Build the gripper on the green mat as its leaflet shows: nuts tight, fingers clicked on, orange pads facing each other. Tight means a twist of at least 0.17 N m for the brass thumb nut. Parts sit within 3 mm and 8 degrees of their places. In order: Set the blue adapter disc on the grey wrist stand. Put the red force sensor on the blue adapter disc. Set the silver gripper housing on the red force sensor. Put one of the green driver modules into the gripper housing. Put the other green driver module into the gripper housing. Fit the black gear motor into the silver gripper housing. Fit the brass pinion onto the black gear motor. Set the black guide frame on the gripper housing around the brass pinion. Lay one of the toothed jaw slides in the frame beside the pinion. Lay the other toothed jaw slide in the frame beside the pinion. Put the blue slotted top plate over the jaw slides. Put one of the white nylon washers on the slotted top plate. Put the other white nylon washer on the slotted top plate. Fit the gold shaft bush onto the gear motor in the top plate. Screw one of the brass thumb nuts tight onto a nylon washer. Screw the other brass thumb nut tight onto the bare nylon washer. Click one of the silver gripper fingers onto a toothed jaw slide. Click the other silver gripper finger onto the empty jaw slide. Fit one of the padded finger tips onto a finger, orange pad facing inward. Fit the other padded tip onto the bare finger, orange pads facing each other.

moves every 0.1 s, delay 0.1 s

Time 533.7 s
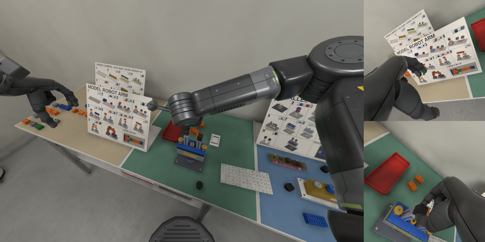C545 R506603339500600500531500595007t516531624i516560625m507545563r490543556l478542551e573529311 L411565323500600500500500400076t515499624i524408625m506408625r490460566l478461559e365556248 E500545

R501506499
R501505499
R501505499
R501503499
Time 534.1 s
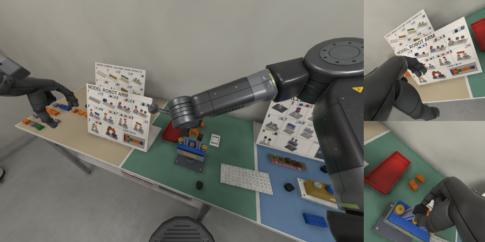C545 R506605339500600500531500595007t516531624i516560625m507545563r490543556l478542551e573529311 L411566323500600500500500400076t515499624i524408625m506408625r490460566l478461559e365556248 E500545

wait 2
Rt500509498i501492498
Rt500499500i500499500
Ri500501500
Rt500498500i500501500
Rt500498500i500502500
Rt500497500i500502500
